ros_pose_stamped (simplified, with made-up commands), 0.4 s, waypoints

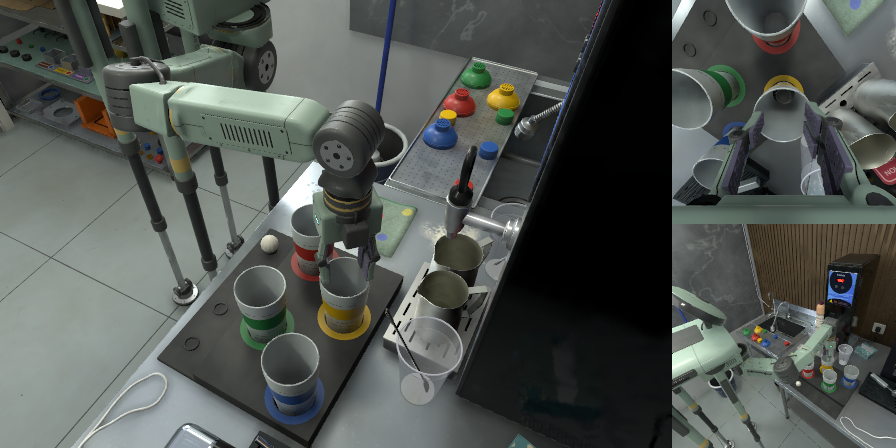R 701 -269 969, 0 0 -100, 58 81 0, 52. Base. Camera 980 -653 1578, -42 54 -73, 79 61 0
pose: {position: {x: 0.7010, y: -0.2690, z: 0.9690}, orientation: {x: -0.304, y: -0.953, z: 0.001, w: 0.001}}
gripper: {position: 0.0516}
base: {forward: 0.0000, left: 0.0000, turn_left: 0.000}

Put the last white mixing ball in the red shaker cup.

pose: {position: {x: 0.6759, y: -0.2581, z: 0.9949}, orientation: {x: -0.304, y: -0.953, z: 0.001, w: 0.001}}
base: {forward: -0.0001, left: 0.0000, turn_left: 0.000}
